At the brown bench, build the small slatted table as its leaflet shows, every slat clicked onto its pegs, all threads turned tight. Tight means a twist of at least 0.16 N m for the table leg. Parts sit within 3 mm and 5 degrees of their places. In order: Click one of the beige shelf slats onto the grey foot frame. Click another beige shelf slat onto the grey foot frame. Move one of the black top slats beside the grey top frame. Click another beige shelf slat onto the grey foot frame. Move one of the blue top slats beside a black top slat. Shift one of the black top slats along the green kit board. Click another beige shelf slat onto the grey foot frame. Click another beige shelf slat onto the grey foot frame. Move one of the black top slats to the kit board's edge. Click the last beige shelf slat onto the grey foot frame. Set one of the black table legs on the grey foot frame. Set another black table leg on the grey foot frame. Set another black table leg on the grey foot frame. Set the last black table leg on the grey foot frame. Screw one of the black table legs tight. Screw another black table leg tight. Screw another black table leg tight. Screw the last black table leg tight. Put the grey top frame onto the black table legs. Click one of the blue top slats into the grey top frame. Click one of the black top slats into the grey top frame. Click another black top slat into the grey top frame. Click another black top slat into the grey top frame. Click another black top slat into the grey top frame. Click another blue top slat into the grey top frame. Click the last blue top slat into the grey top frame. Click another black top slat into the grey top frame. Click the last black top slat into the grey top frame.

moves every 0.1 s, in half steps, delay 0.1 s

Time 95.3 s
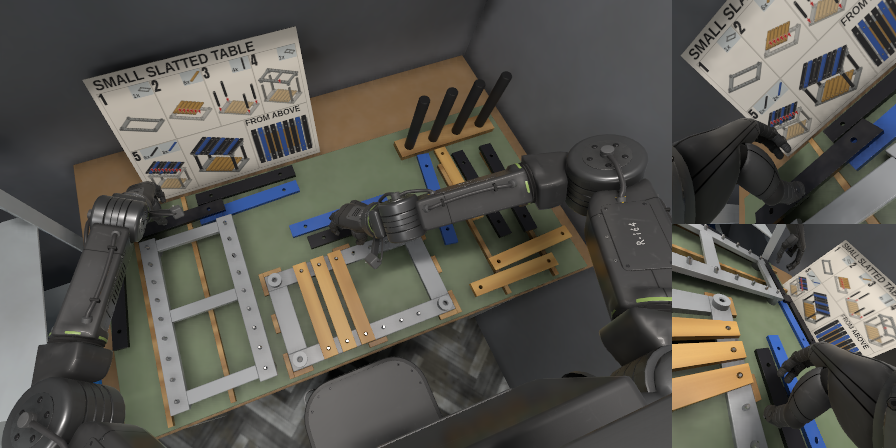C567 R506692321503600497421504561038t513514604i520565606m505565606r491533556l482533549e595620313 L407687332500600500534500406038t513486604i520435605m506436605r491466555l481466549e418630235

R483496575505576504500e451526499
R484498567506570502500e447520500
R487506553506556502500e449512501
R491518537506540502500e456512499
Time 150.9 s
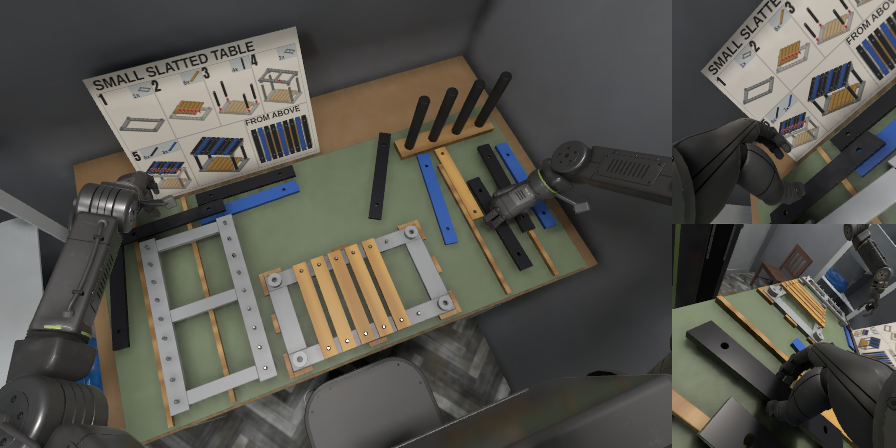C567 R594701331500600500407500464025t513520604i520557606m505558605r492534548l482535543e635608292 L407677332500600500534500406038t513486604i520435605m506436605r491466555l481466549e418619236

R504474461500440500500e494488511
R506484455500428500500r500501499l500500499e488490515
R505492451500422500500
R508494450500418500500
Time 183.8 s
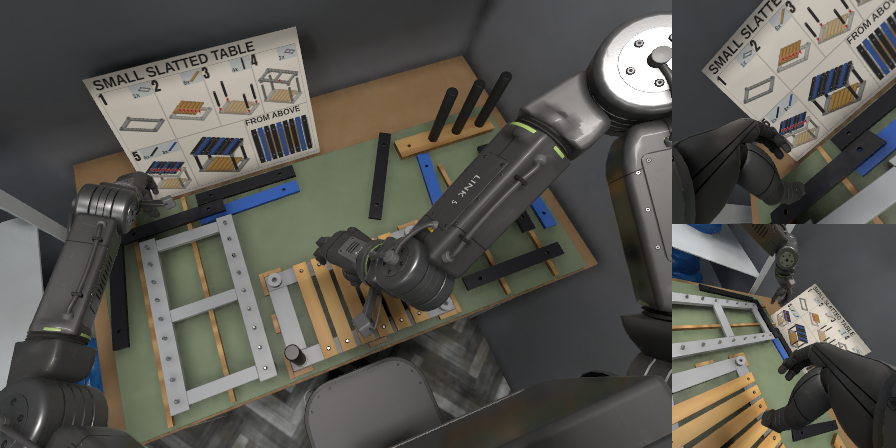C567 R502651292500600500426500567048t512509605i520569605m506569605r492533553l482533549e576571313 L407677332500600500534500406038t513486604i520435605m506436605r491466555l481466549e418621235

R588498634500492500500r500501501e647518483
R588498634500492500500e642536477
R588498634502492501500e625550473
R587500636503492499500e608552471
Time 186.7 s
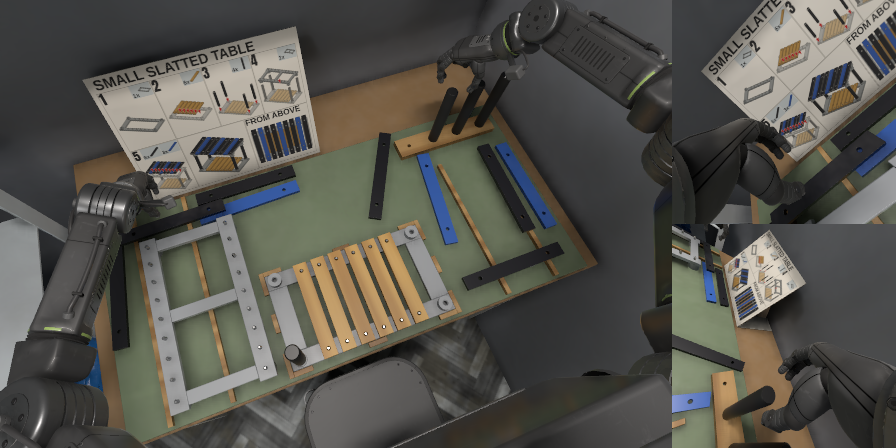C567 R562654389500600500414500551048t512509605i520570605m506570605r492534555l482533550e610596311 L407677332500600500534500406038t513486604i520435605m506436605r491466555l481466549e418621235

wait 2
R499506497500498500500t500504500i499495500m500495500
R497516497
R497528497t500504500i500495500m500495500
R497536497t500504500i500495500m500495500
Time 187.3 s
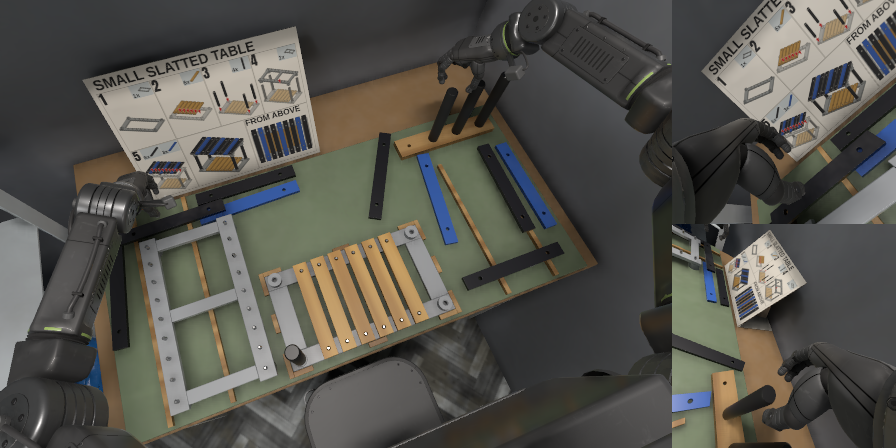C567 R562655389500600500414500550042t512511605i520566605m506566605r492534555l482533550e609597311 L407677332500600500534500406038t513486604i520435605m506436605r491466555l481466549e418621235

R499538497t500504500i500495500m500495500e480518508
R499538497t500505500i500495500m500495500
R499528496t500505500i500495500m500495500
R499520496t500505500i500495500m500494500
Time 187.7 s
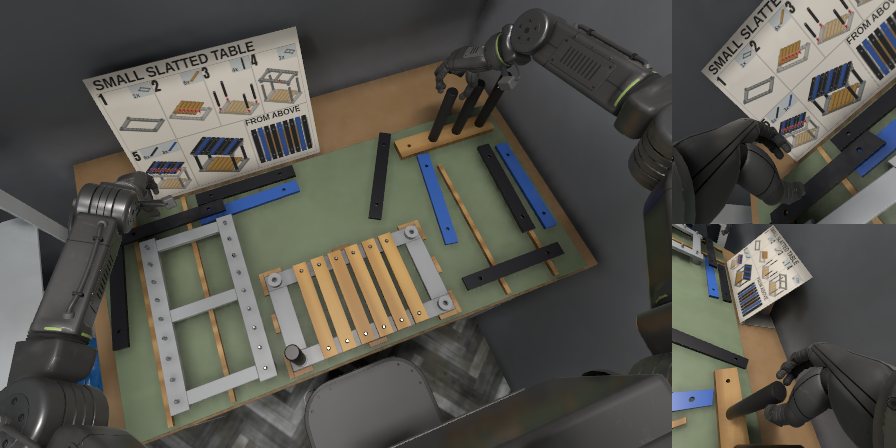C567 R562661390500600500413500550031t512516605i520560605m506560605r492534555l482533550e607600312 L407677332500600500534500406038t513486604i520435605m506436605r491466555l481466549e418621235

R501512496t500506500i500495500m500494500
R501506496500498500500t500506500i500495500m500494500
R501502496500496500500t500501500i500495500m500494500
Rt501506498i500498499m500498498
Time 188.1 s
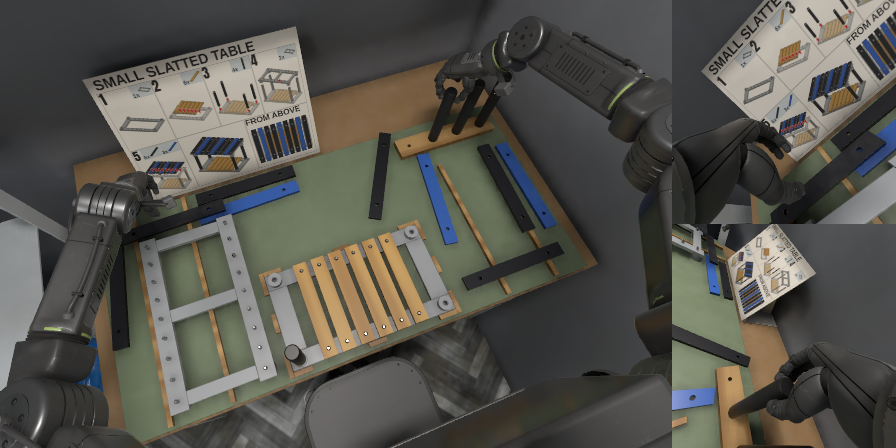C567 R562664390500600500413500550020t512521605i520555606m506553606r492534555l482533550e606601312 L407677332500600500534500406038t513486604i520435605m506436605r491466555l481466549e418621235

Rt501514496i499496498m499496497r500500498l500500498
Rt502522493i499494497m499494496l501500498
Ri499492498m499492497r500500498l501500498
Ri499491497r500500498l501500498
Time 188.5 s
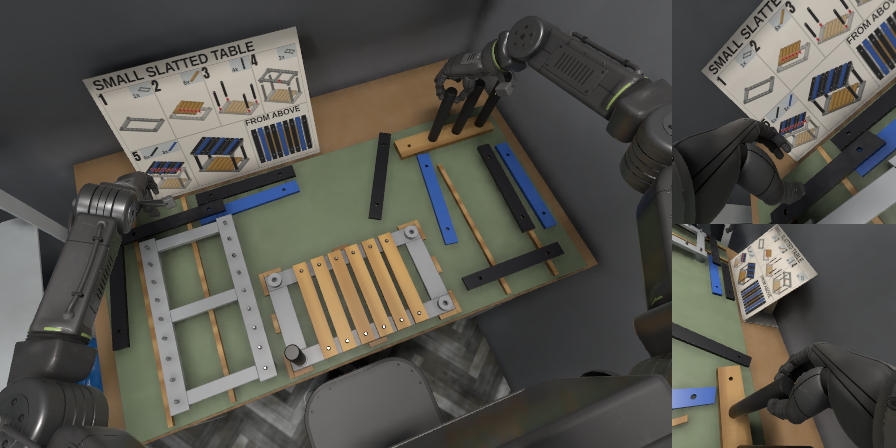C567 R562664389500600500413500548018t513523604i520554605m505553605r492534554l482533549e606602312 L407677332500600500534500406038t513486604i520435605m506436605r491466555l481466549e418621235

Rt502518494i498490497r500500498
Rm500491496r500500498l500500498
R501488496500498500500r500500498l500500498
R500468494
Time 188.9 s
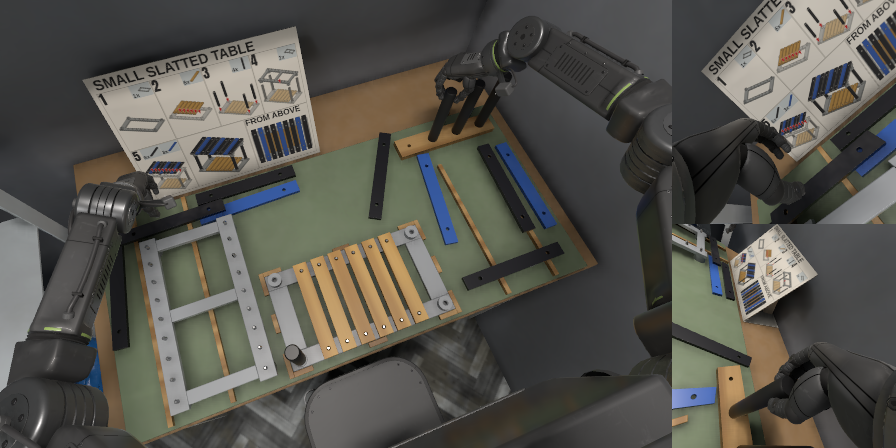C567 R562664389500600500413500548018t513523604i520554605m505553605r492534551l482533546e606602312 L407677332500600500534500406038t513486604i520435605m506436605r491466555l481466549e418621235

R499454480500488500500r500500498l500501498
R499450455502474501500
R498460423502454501500
R498474395499438502500t501518495r500501499l500501499e556484476
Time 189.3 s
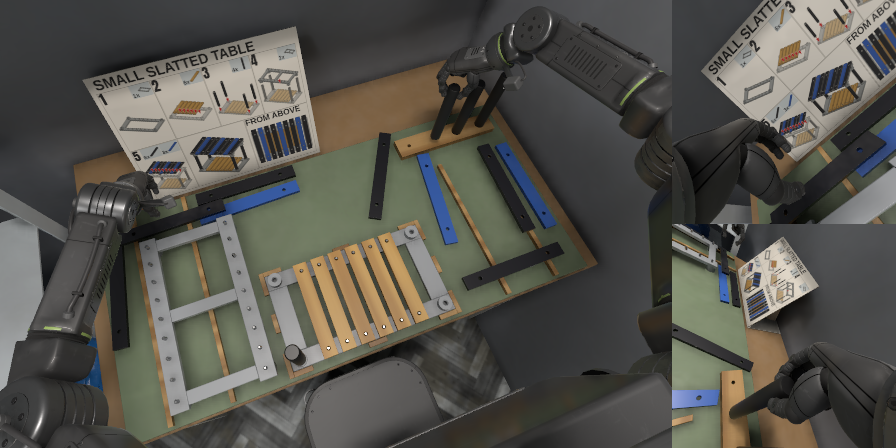C567 R562658386500600500409500541018t513523604i520554605m505553605r492534549l482534544e609599311 L407677332500600500534500406038t513486604i520435605m506436605r491466555l481466549e418621235

R496486375499426502500
R495492366497418501500
R494494364498416499500
R492494363498414499500t501518494m500492497r499501499
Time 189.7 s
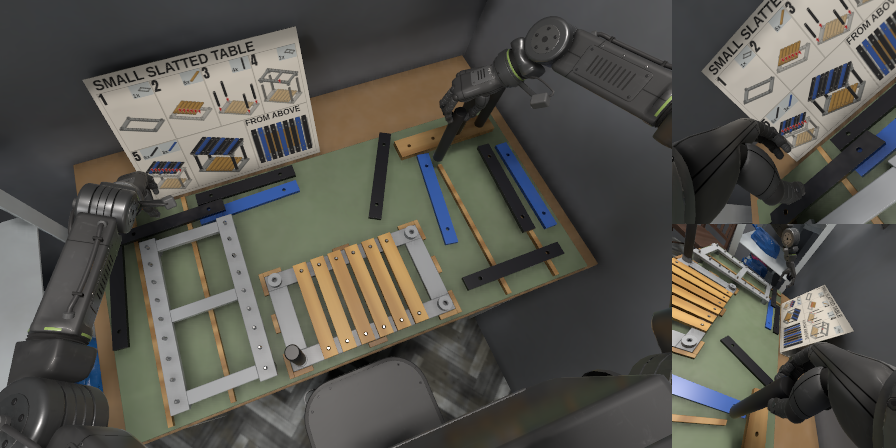C567 R561656366500600501400500501018t512523605i520554605m505553605r492535548l482535543e620596306 L407677332500600500534500406038t513486604i520435605m506436605r491466555l481466549e418620235

R492494363498416499500e528494482
R493494361497416501500
R495494362497416501500
R495494362497414501500
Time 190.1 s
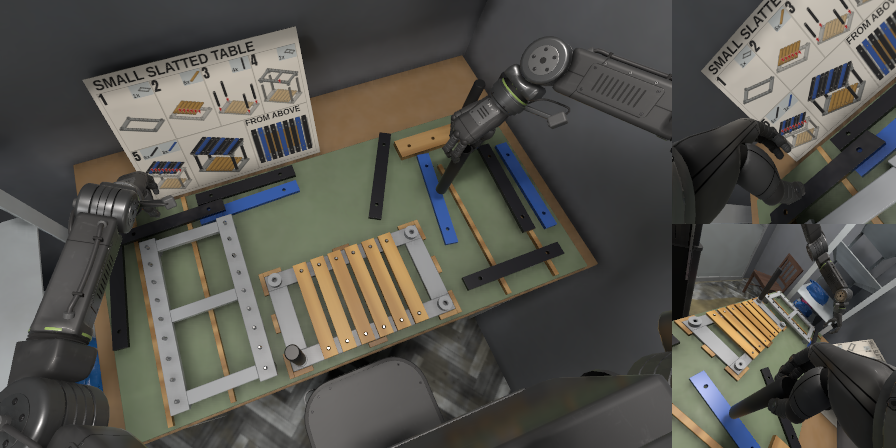C567 R560655344500600501411500455018t512523604i520554605m505553605r491535547l482535543e626596302 L407677332500600500534500406038t513486604i520435605m506436605r491466555l481466549e418621235

R495494362498414499500e508490495
R495494362498414499500e499474502 Le503498503
R495494362498416499500e491460507 Le502498505
R495496362498416499500e483452511
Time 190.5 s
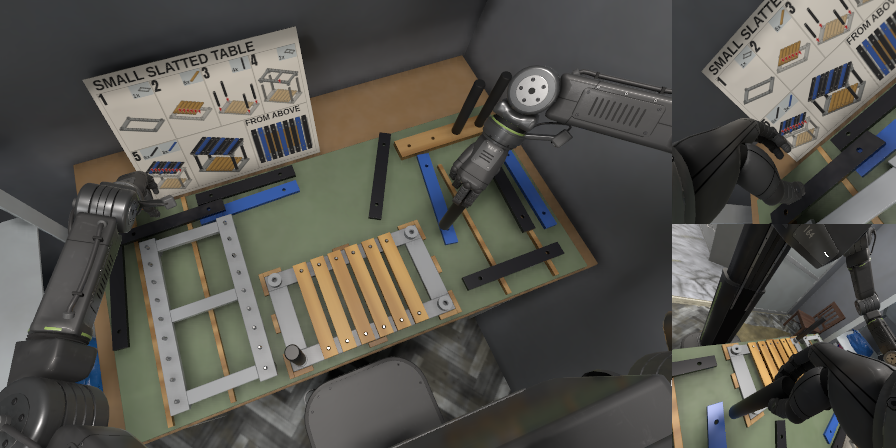C567 R559654322500600501442501419018t512523604i520554605m505553605r491535547l482535543e628594300 L407677332500600500534500406038t513486604i520435605m506436605r491466555l481466549e418621235

R495494362498416499500e475452516
R495494362498416499500e465450521
R496494371498420499500e457460525
R497498384498428499500e454474526
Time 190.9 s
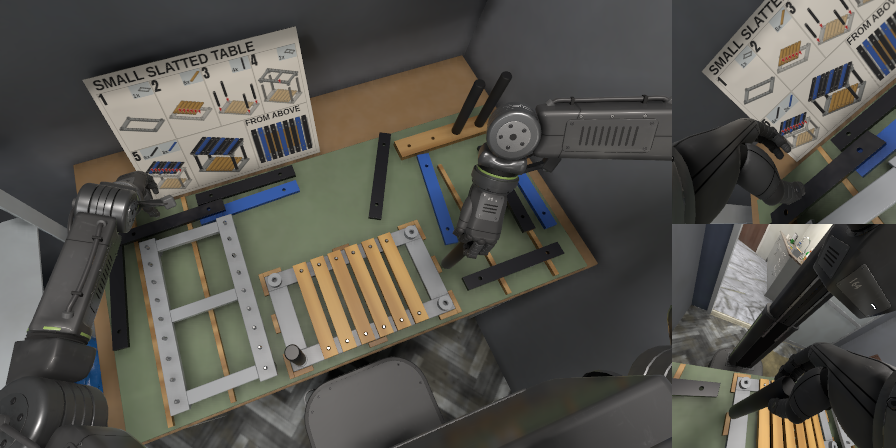C567 R557653300499600501486501401018t512523604i520554605m505553605r491535547l482535543e626587302 L407677332500600500534500406038t513486604i520435605m506436605r491466555l481466549e418620235

R497506408498444499500e453490525
R499520438496462499500
R500524464498478499500
hold
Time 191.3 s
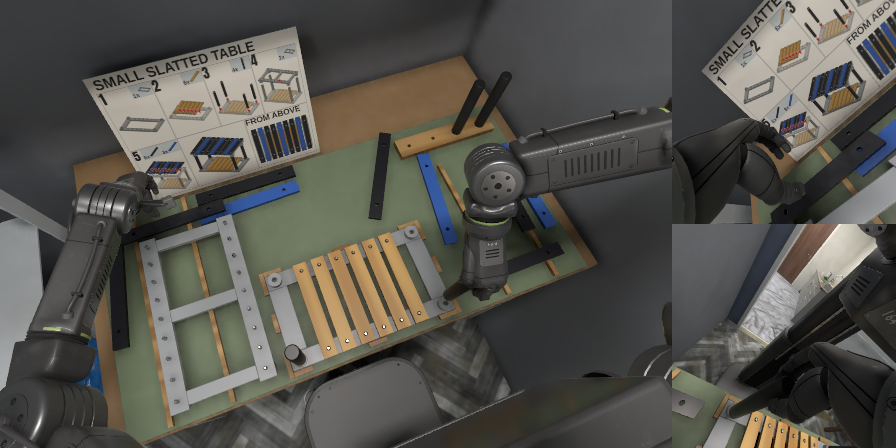C567 R557655286500600501517501401018t512523604i520554605m505553605r491535547l482535543e619583306 L407677332500600500534500406038t513486604i520435605m506436605r491466555l481466549e418620235

R501508492
hold
hold
hold
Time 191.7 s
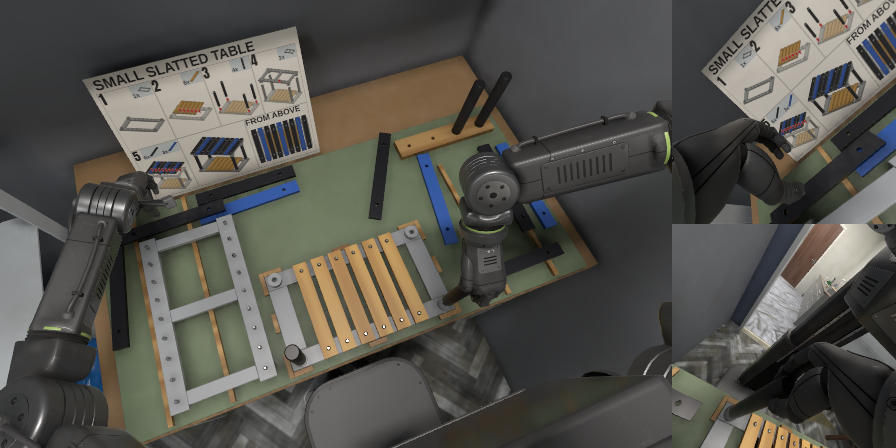C567 R557657285500600500519500402018t512523604i520554605m505553605r491535547l482535543e617584307 L407677332500600500534500406038t513486604i520435605m506436605r491466555l481466549e418620235

hold
hold
R503498499
R503500499
hold
R503500499
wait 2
R501500498
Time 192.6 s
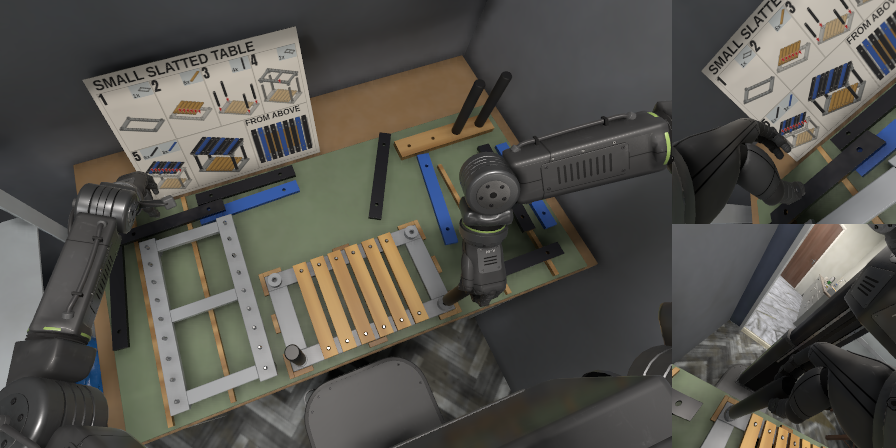C567 R557657285500600500519500402018t512523604i520554605m505553605r491535547l482535543e617585307 L407677332500600500534500406038t513486604i520435605m506436605r491466555l481466549e418620235

R497502497499500497500
R497506497
R497510497
R499512497
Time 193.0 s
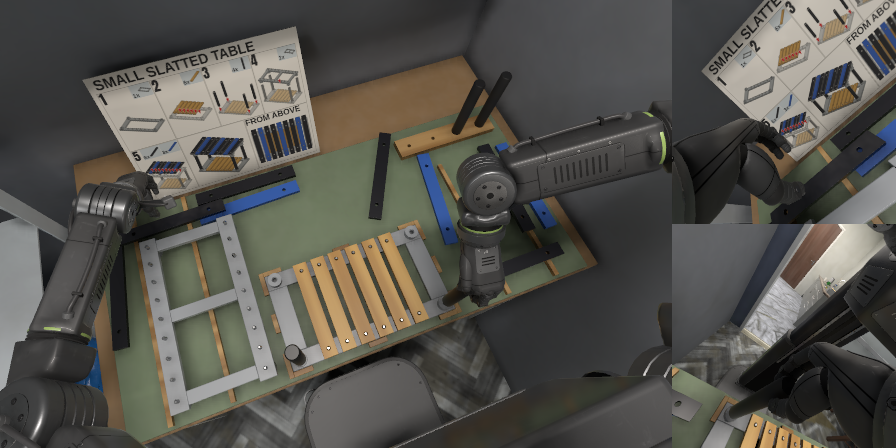C567 R557658285501600500519500402018t512523604i520554605m505553605r491535547l482535543e616585308 L407677332500600500534500406038t513486604i520435605m506436605r491466555l481466549e418620235

R501512496
R503512497
R503512497
R501510498
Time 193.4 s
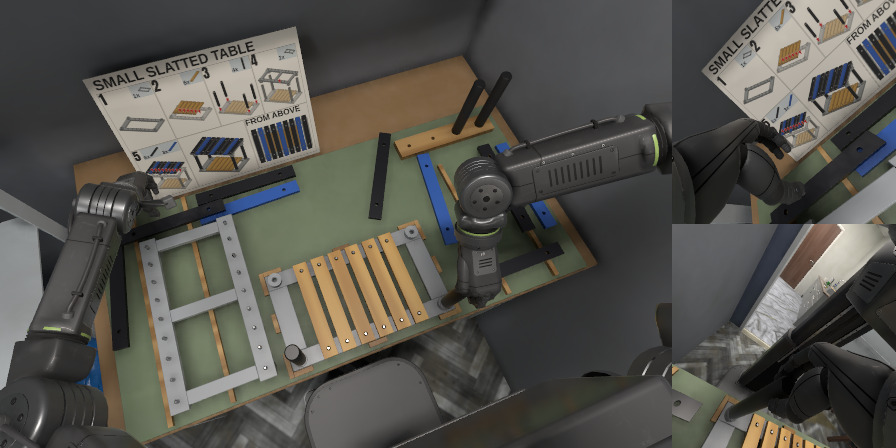C567 R557660285501600500519499402018t512523604i520554605m505553605r491535547l482535543e616586308 L407677332500600500534500406038t513486604i520435605m506436605r491466555l481466549e418620235

R501506498
Rt503518495r500501499l500500499
hold
R501498498
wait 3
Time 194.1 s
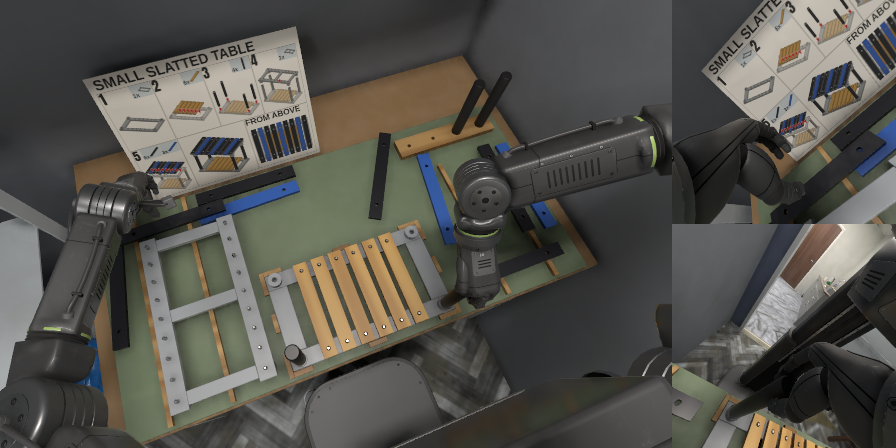C567 R557661285501600500519500402018t512523605i520554605m505553605r491536546l481535542e615587308 L407677332500600500534500406038t513486604i520435605m506436605r491466555l481466549e418620235

R501500498
hold
R501500498500502500500
R503500497502510501500
R505500498501518503500
R505500498501520503500
R505500498499522502500
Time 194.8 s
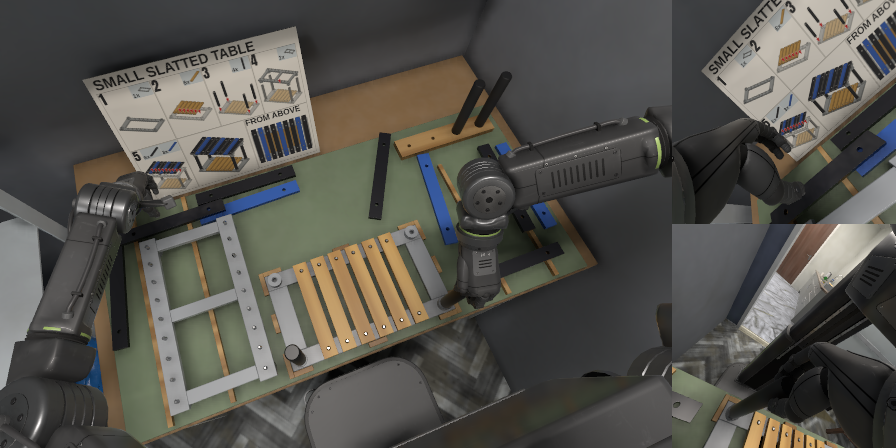C567 R557661285500600500513500401018t512523605i520554605m505553605r491536546l481535542e617587307 L407677332500600500534500406038t513486604i520435605m506436605r491466555l481466549e418620235

R503500497500550500500
R503500497500586500500
R501500498500616500500
R503500499500628500500
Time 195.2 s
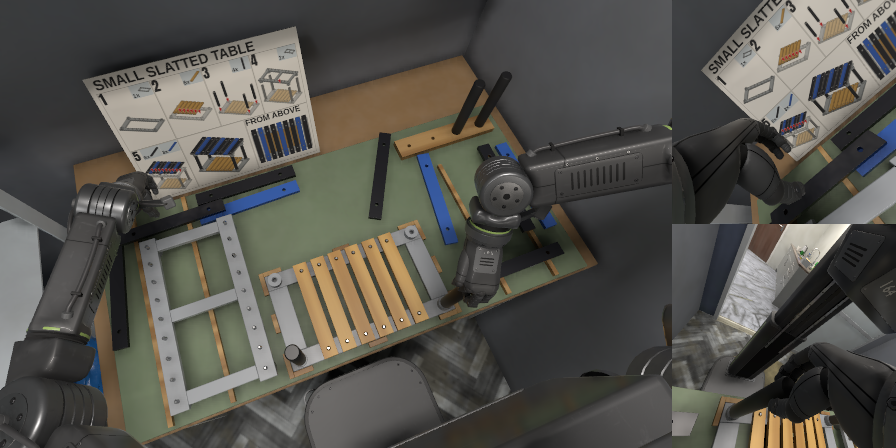C567 R557661285500600500481501402018t511523605i520554605m505553605r491536546l481535542e624588303 L407677332500600500534500406038t513486604i520435605m506436605r491466555l481466549e418620235

R501500498499632502500
R501500498499626502500
R501500498499592502500
hold
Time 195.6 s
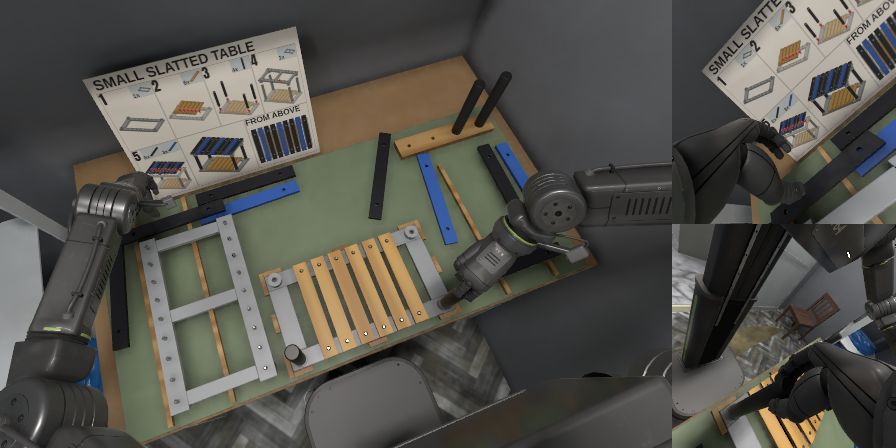C567 R557661285500600500421501439018t511523605i520554605m505553605r491536546l481535542e640592289 L407677332500600500534500406038t513486604i520435605m506436605r491466555l481466549e418620235

hold
hold
hold
hold
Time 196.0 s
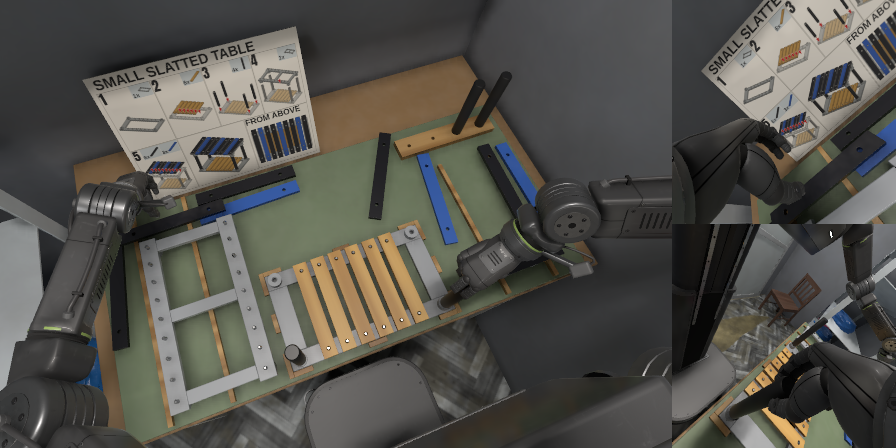C567 R557661285500600500413500451018t511523605i520554605m505553605r491536546l481535542e644593284 L407677332500600500534500406038t513486604i520435605m506436605r491466555l481466549e418620236

R501498498t502509498i499495499m500496499
R501494498t500499500i500499500m500499500
R501476498i500501500m500501500
R502456505500502500500t500499500i500502500m500502500
R507444528500510500500t500499500i500502500
R512446560500520500500t500498500i500502500m500502500
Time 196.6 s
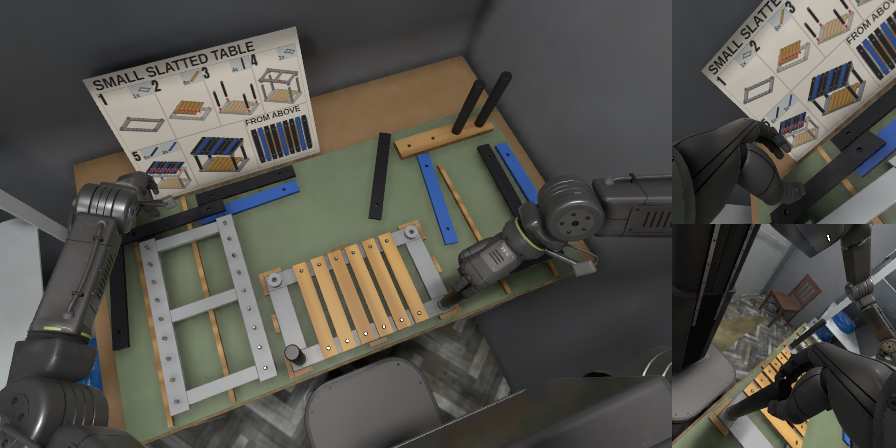C567 R557658285500600500413500450022t511521605i520556605m505555606r491536546l481535542e645593283 L407677332500600500534500406038t513486604i520435605m506436605r491466555l481466549e418620236

R520462599500532500500t501492499i500507499m500508499r500499503l500499503
R526478627500542500500t501488500i500513500m500514500
R530490645500546500500i500510500r500498506l501499505
R532496652502550501500r500499503l501499503
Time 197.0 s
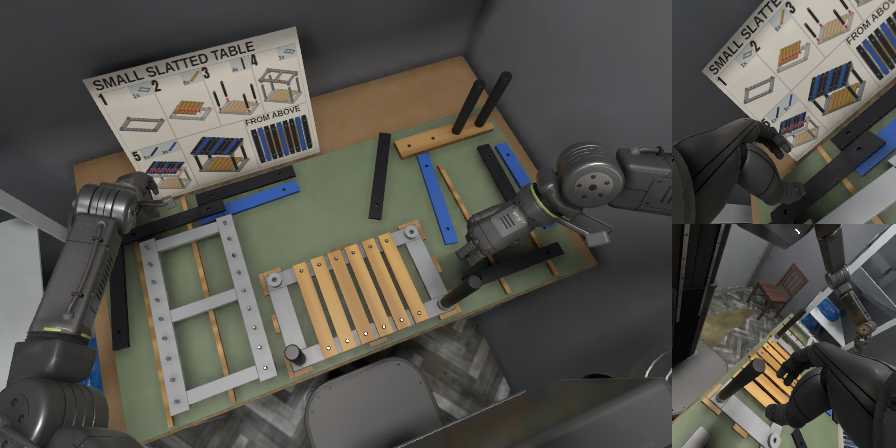C567 R559651298500600500407500464037t512514604i520565605m505563605r491535549l481534545e646592281 L407677332500600500534500406038t513486604i520435605m506436605r491466555l481466549e418620236

R531498654502550501500
R531498654503550499500t501500500r500500502l500500501
R530498653503550499500r500500503l500500501
R530498653503550499500r500500502l500500501
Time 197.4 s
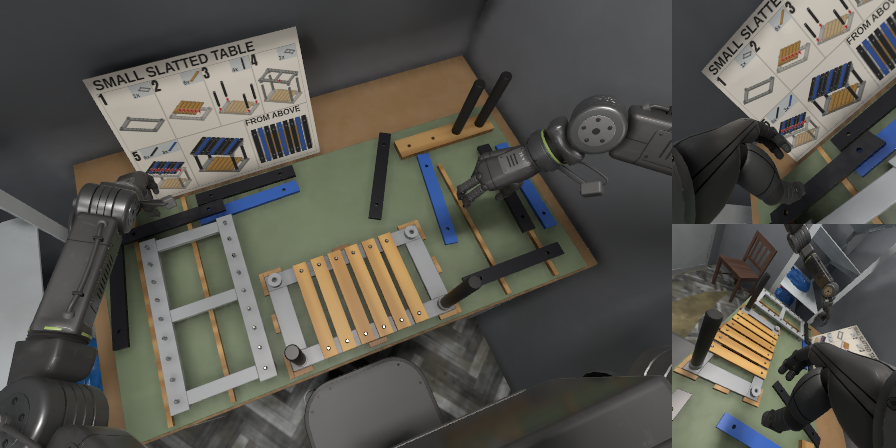C567 R564650324499600499400499491048t512509605i520569605m505570606r491534552l482533548e644592284 L407677332500600500534500406038t513486604i520435605m506436605r491466555l481466549e418620236

R530502653503550499500r500500502l500500501
R530502653503550499500l501500501e450490554
R531504654503550499500e442490560
R530504653503550499500l501500501e436492560
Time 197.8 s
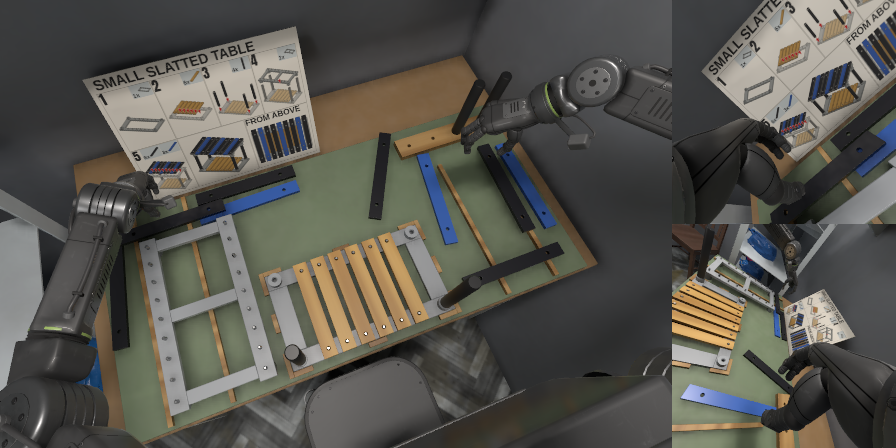C567 R569650349500600499402500519048t513509605i520569605m505570606r491534555l482533549e638591291 L407677332500600500534500406038t513486604i520435605m506436605r491466555l481466549e418620235

R530504653503550499500l500500501e426502564
R528506651503550499500e414508567
R528508644503548499500
R525508630503542499500
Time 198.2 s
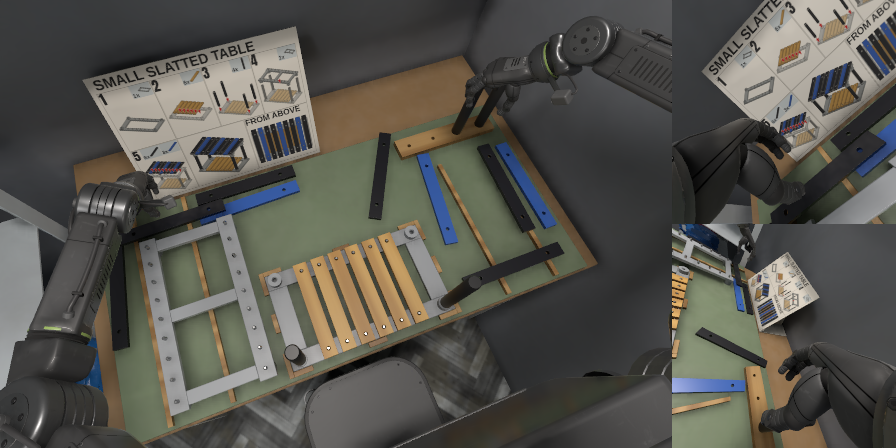C567 R574651375499600498411500546048t513509605i520570605m505570606r491534556l482533550e627590301 L407677332499600500534500406038t513486604i520435605m506436605r491466555l481466549e418620235

R518514598505532498500
R512520562505522498500
R506518530
R503512510
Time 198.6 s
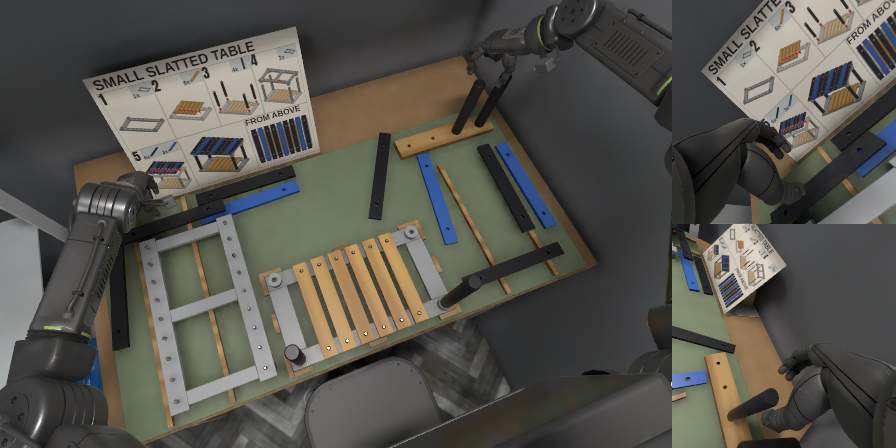C567 R578653394499600499422500563048t513509605i520570605m505570606r491534556l482533550e613594310 L407677332500600500534500406038t513486604i520435605m506436605r491466555l481466549e418620235

hold
hold
R499500496500500500500
hold
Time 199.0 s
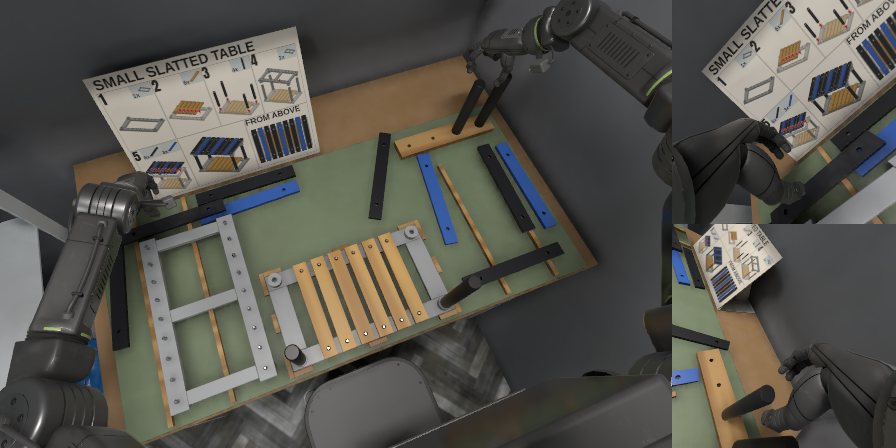C567 R578655395500600501424500565048t513509605i520570605m505570606r491534556l482533550e612595310 L407677332500600500534500406038t513486604i520435605m506436605r491466555l481466549e417620235

R499502497t500504500i500495500m500495500
R497510497498500499500
R497520497t500505500i500495500m500495500
R497528497t500504500i500495500m500494500
R497534497t500504500i500495500m500494500
